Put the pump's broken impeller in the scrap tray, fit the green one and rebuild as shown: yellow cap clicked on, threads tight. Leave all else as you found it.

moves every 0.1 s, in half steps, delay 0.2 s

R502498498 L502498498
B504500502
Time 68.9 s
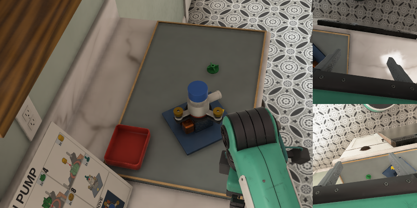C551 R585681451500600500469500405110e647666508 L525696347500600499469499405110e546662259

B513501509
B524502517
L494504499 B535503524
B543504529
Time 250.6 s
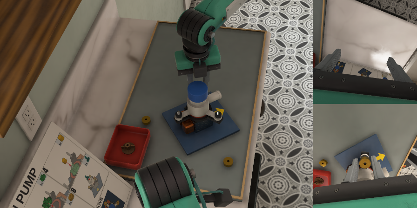C551 R510719441500600500590500543029e578660504 L490696326500600499487499401110e527662243

R502498498498380500500
R502498498498380500500e496502498
R502498500500380502500
R502498500500380502500
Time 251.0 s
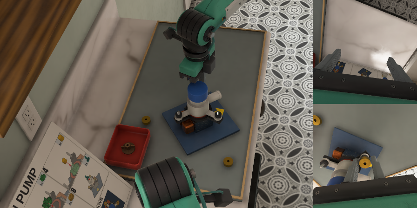C551 R510719441500600500523500597029e578661504 L490696326500600499487499401110e527661243

R504500500500382500500e498498498
R502498500500382500500
R502496498498380500500
R502496498498380500500
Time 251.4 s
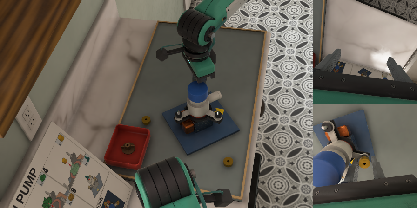C551 R510719441500600500448500585029e578660504 L490696326500600499487499401110e527662243

R504500500500380500500e496502498
R502498500500380502500
R502498498500380500500
R502498498500382500500e494502496
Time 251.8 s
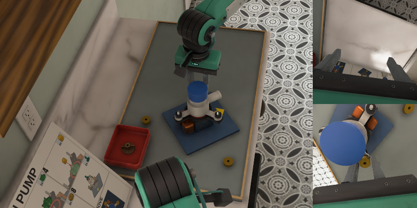C551 R510719441500600500401500512029e579661504 L490696326500600499487499401110e527662243

R502498498500380500500
R502498500500382500500
R502498500500404500500e496502498
R502498500498434500470
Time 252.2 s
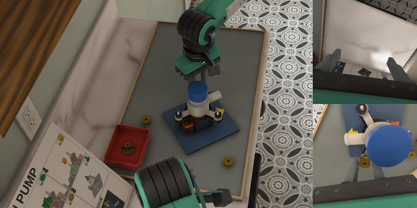C551 R510719441500600500428500430029e578662504 L490696326500600499487499401110e527662243

R502498498500464500500
hold
R502498500500498500500
R502498500500504500500
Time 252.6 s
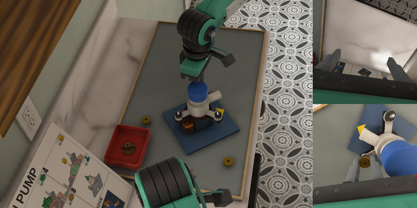C551 R510719441500600500454500411024e578662504 L490696326500600499487499401110e527661243

R502498500500538500500
R502500500500584500500e498494498
R502500500500608500500
R502500500500612500500
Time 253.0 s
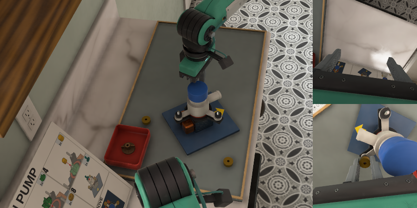C551 R510719441500600500430500429024e578661504 L490696326500600499487499401110e527661243

R502500500502614500500
R502500500502612500500
R502500500500612500500e498494498
R502500500500614500500
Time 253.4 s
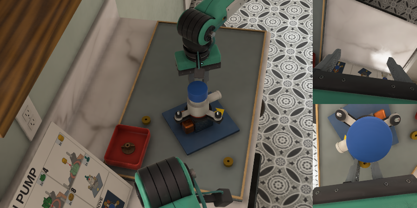C551 R510719441500600500400500506024e578661504 L490696326500600499487499401110e527662243

R502500500500614500500
R502500500500614500500
R502500500500612498500
R502500500500612498500e494494496
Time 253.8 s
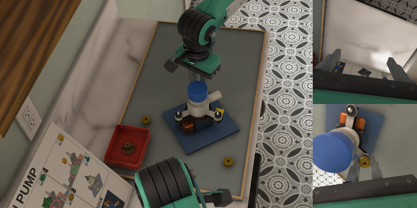C551 R510719441500600500447500585024e579661504 L490696326500600499487499401110e527662243

R502500500502614500500
R502500500502614500500
R502500500500612500500
R502500500500612500500
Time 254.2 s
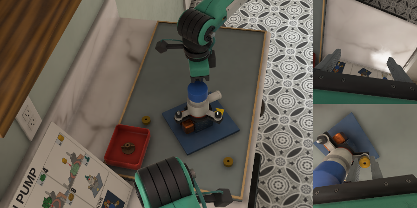C551 R510719441500600500518500598024e578660504 L490696326500600499487499401110e527662243

R502500500500614500500e496492496
R502500500500614500500
R502500500500612498500
R502500500500612498500
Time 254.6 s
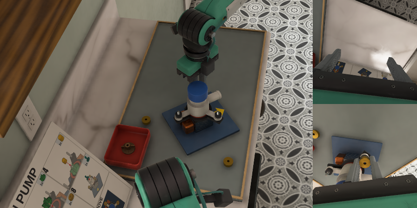C551 R510719441500600500586500551024e579659504 L490696326500600499487499401110e527663243

R502500500502614500500
R502500500502610500500
R502500500502574500500e494494496
R502500500500530500500
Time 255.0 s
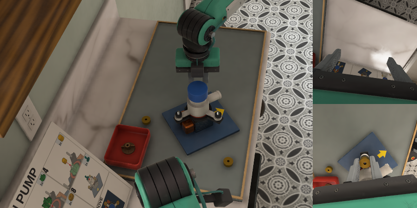C551 R510719441500600500595500470023e579660504 L490696326500600499487499401110e527662243

hold
hold
R502500500500500500510
R502500500500500500507
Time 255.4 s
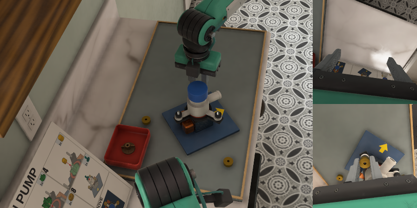C551 R510719441500600500590500457023e579659504 L490696326500600499487499401110e527662243

R502498498500496500500
R502496498500460500500
R502496498500412500500
R502498500500386500500
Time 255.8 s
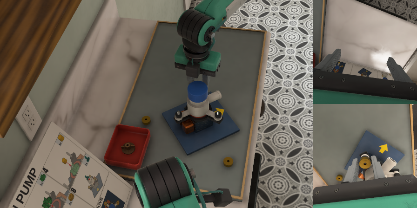C551 R510719441500600500595500469030e578659504 L490696326500600499487499401110e527662243

R502498500500382500500e496500498
R502498500500382500500
R502498498500380502500
R504500498498380502500
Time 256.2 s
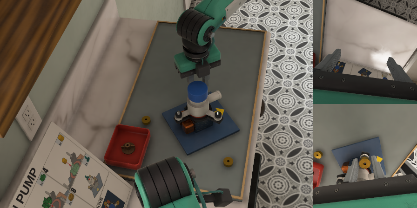C551 R510719441500600500585499552030e578660504 L490696326500600499487499401110e527662243

R504498500498380500500e498496498
R502498500500380500500
R500496498500382502500
R502498498500382500500
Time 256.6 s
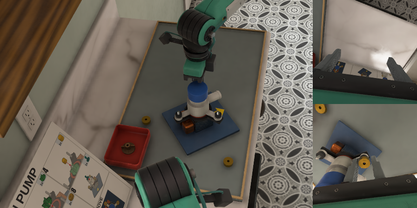C551 R510719441500600500512500599030e578660504 L490696326500600499487499401110e527662243

R502498500500380500500
R502498500500380500500e494500496
R502498498498380500500
R504498498498382500500
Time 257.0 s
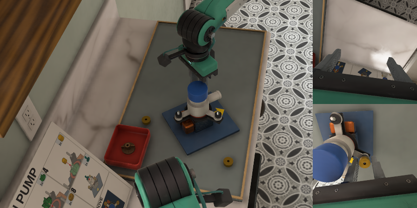C551 R510719441500600500430500571030e578661504 L490696326500600499487499401110e527662243

R504500500500382500500e498498498
R502498500500380500500
R500496498500380500500
R502498498498380500500
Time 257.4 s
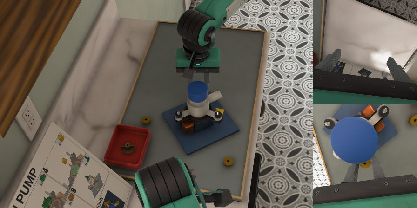C551 R510719441500600500402500478030e578661504 L490696326500600499487499401110e527663243

R504500500498382500500e496504498
R502498500500406502500
R502498498500434502470
R502500498500464500500
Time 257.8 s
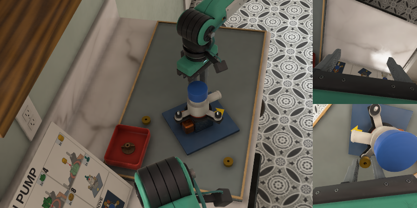C551 R510719441500600500445500416030e578661504 L490696326500600499487499401110e527661243

hold
hold
R502498500500502500500
R502498500500538500500
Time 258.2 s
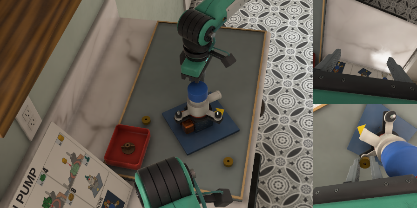C551 R510719441500600500454500411023e578662504 L490696326500600499487499401110e527661243

R502498500502584500500e492494494
R502498500502608500500
R502498500500612500500
R502498500500612498500
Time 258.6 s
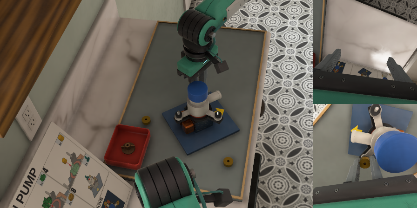C551 R510719440500600500416500445023e578661504 L490696326500600499487499401110e527661243

R502498500500614498500e496496496
R502498500500612500500
R502498500500612498500
R502498500500614498500
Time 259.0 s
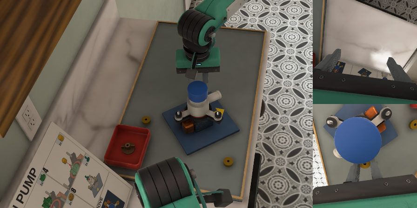C551 R510719440500600500404500526023e579661504 L490696326500600499487499401110e527663243

R502498500502614500500e494492496
R502498500502614498500
R504498500500612498500
R504498500500612500500
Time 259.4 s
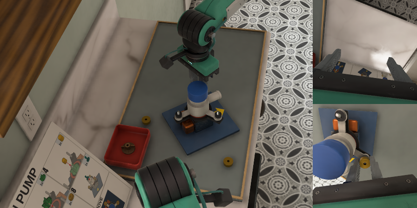C551 R510720441500600500466500594023e578660504 L490696326500600499487499401110e527662243

R504498500502614500500
R504498500502614500500e494494496
R504498500502612500500
R504498500502612498500
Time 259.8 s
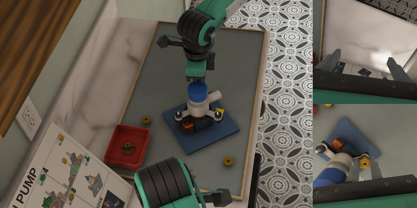C551 R510720441500600500539500592023e579660504 L490696326500600499487499401110e527662243

R504498500500614498500
R502498500500614498500e494498496
R502498498502612498500
R502498498502612498500
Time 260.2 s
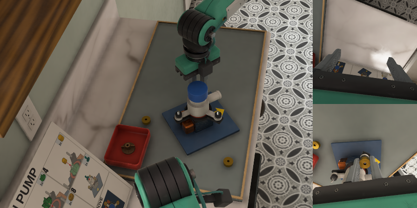C551 R510720441500600500595501532023e579660504 L490696326500600499487499401110e527662243

R502498498500610498500e492496494
R502498500500576500500
R502498500500530500500
hold
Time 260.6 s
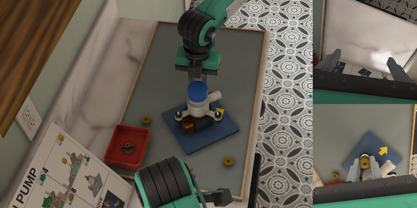C551 R510720441500600500592500460023e578659504 L490696326500600499487499401110e527662243

hold
R502498498500500500510
R502498498500500500507
hold
hold
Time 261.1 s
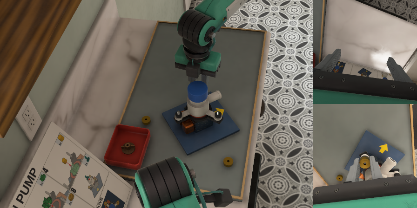C551 R510720441500600500591500458030e578659504 L490696326500600499487499401110e527662243

R502498500500482500500
R502498500500436500500
R502498500500398500500
R502498500500382500500e496502498
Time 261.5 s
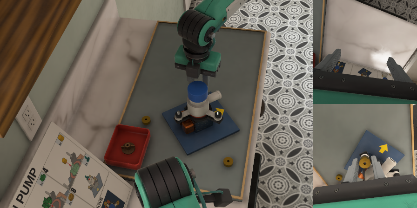C551 R510720441500600500597500478030e578660504 L490696326500600499487499401110e527662243

R502498498500380500500
R504498498500380500500
R504500498500380500500e498498498
R502498500498382500500
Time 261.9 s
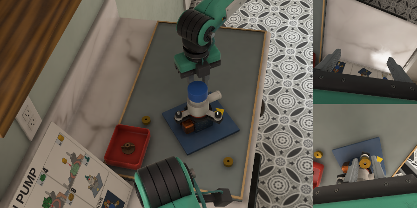C551 R510720441500600500585500553030e578661504 L490696326500600499487499401110e527661243

R500496500498382500500
R502496500500380502500
R504498500500380502500e496502498
R502498500500380500500
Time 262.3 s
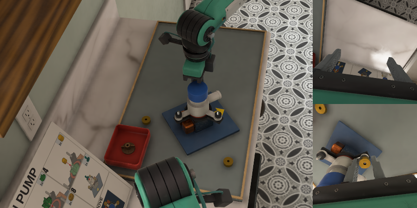C551 R510720441500600500512500599030e578661504 L490696326500600499487499401110e527662243

R502500498500382500500
R502502498500382500500e494502496
R502498500498380500500
R502496500498380500500
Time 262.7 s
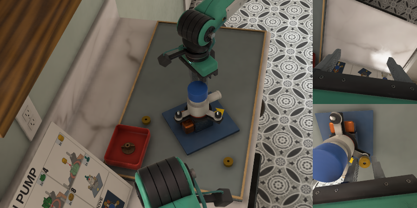C551 R510720441500600500430500572030e578661504 L490696326500600499487499401110e527661243

R502498500500380500500
R502498498500380502500e496496496
R502498498500382500500
R502496498500382500500
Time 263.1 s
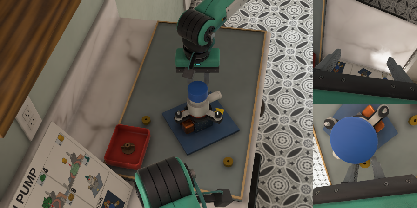C551 R510720441500600500402500478030e578661504 L490696326500600499487499401110e527662243

R502496498498392500500
R504500500500418500500
R502498500500448500470
R502498498500476500500e494494496
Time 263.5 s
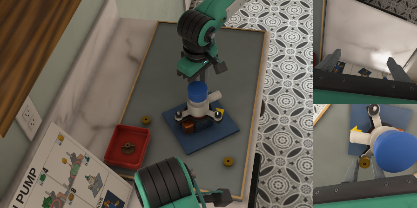C551 R510720441500600500445500416030e578662504 L490696326500600499487499401110e527662243

hold
hold
R502498500500518500500
R502498500500564500500
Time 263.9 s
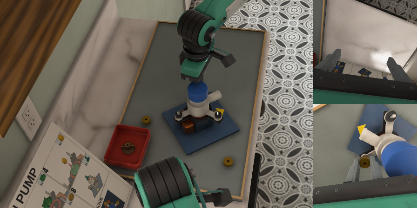C551 R510720441500600500454500411023e578661504 L490696326500600499487499401110e527662243

R502498500500604500500
R502498500502618500500
R502498500502620500500e492496494
R502498500500620500500
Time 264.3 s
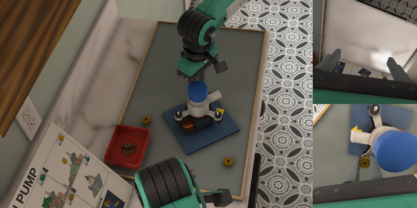C551 R510720441500600500415500447023e579662504 L490696326500600499487499401110e527662243

R502498500500618498500
R502498500500618498500e492496494
R502498500500620498500
R502498500500620498500
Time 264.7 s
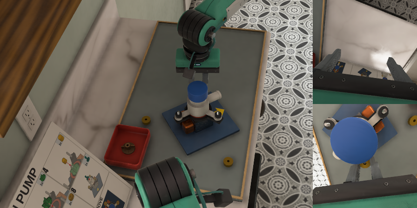C551 R510720441500600500406500533023e579661504 L490696326500600499487499401110e527662243

R502498500500620498500
R502498500500620498500e492496494
R502498500500620500500
R502500500500620500500
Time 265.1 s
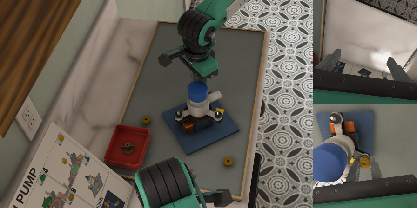C551 R510720441500600500479500598023e578661504 L490696326500600499487499401110e527661243

R502500500502620500500e492498494
R502500500502618498500
R502500500500618498500
R502500500500620498500e496496496
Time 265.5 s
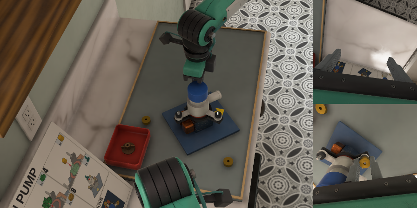C551 R510720441500600500563500578023e578660504 L490696326500600499487499401110e527661243

R502500500502618498500
R502500500502608498500
R502500500502586500500
R502500500500546500500
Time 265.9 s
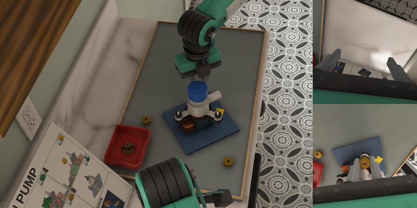C551 R510720441500600500600500503023e578660504 L490696326500600499487499401110e527662243

hold
hold
R502500500500528500500
R502500500500548500500
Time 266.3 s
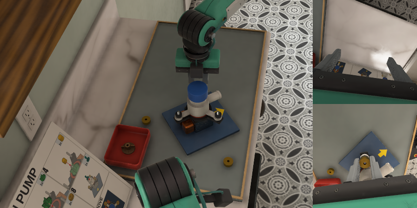C551 R510720441500600500599500483023e579660504 L490696326500600499487499401110e527662243

R502500500500536500500
hold
hold
R502500500500504500510
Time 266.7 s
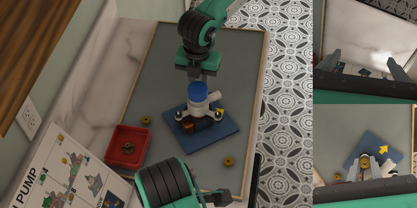C551 R510720441500600500593500462023e579660504 L490696326500600499487499401110e527662243

R502500500500502500507
hold
hold
hold
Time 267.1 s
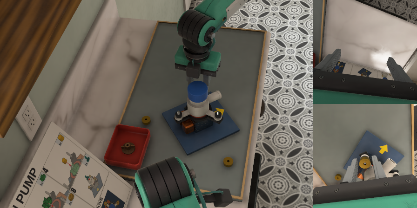C551 R510720441500600500592500461030e579660504 L490696326500600499487499401110e527662243

hold
hold
R502478498500498500500
R502458500500490500500
R500448502500462500500
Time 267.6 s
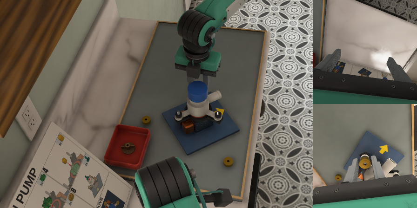C551 R510719441500600500592500462030e579660504 L490696326500600499487499401110e527662243

R494452506500432500500
R478472518500412500500e490490492
R460494527500404500500e488496492
R448508513500400500500
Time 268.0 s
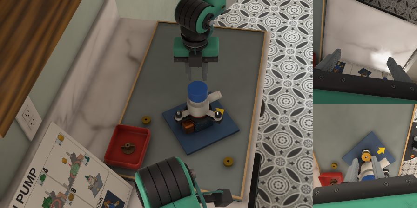C551 R508710443500600500600500505030e578657504 L490696326500600499487499401110e527662243

R444514489500398502500
R444522473500396502500
R445530467500394502500
R445534467500392502500e449514459
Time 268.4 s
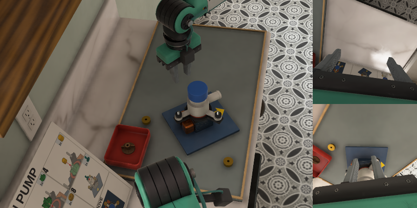C551 R494714442501600500561500579030e570659499 L490696326500600499487499401110e527663243

R446536469500392502500e451512457
R448538469500392502500
R448538469500392502500
R448536471500394502500
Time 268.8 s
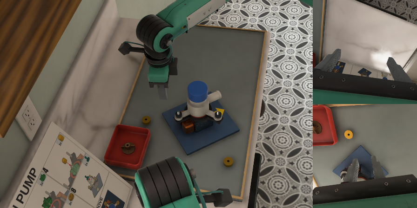C551 R483721436501600500494500600030e560662490 L490696326500600499487499401110e527663243

R452534473500402502500
R464526477500426502500
R478514484500452502500
R492506494500476500500
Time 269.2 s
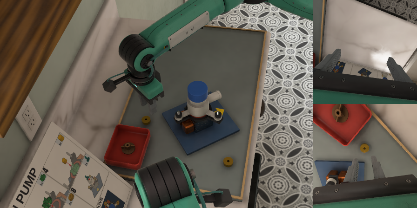C551 R472729431500600500432500573030e551667481 L490696326500600499487499401110e527663243

hold
R502498502
R502498502500500502500
hold
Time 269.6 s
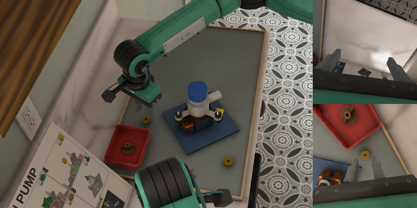C551 R471730430501600500424500565030e550667479 L490696326500600499487499401110e527663243

hold
R502514498e494502492 Le498492502
R502532498
R502542500
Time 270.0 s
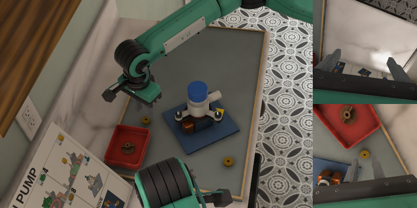C551 R471731430500600500424500565030e550667479 L490696326500600499487499401110e527662243

R504542500
R502530500
R502520500
R502510500498500500500
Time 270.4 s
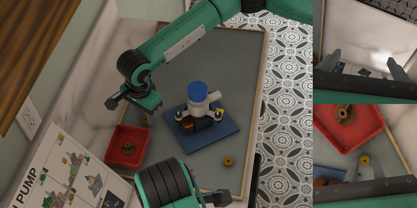C551 R471739430500600500424500565030e550671479 L490696326500600499487499401110e527661243

R502502500498500500470
hold
R502498500
hold
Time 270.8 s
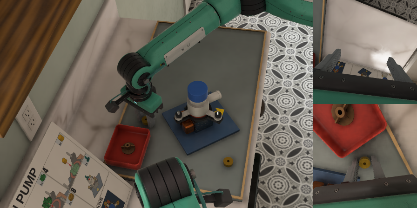C551 R471741430500600500424500565030e550672479 L490696326500600499487499401110e527661243

hold
hold
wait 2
R504476500500492500500
R504454500500480500500
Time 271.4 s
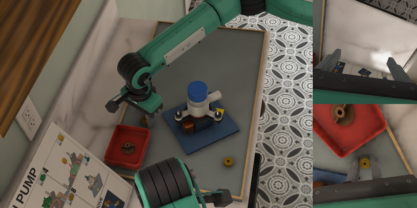C551 R471741430500600500424500565024e550672479 L490696326500600499487499401110e527661243

R504442498500446500500
R510440496500412500500
R520440492500398500500
R530444490500394500500
